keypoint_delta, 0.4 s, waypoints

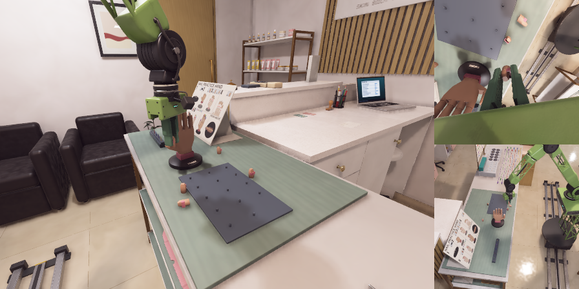R -133 207 521, 0 100 0, -42 -1 -91, 17. Base. Camera 362, -1 37 93, 100 3 0

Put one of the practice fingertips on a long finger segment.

R480480560481500486519500514 B500500500
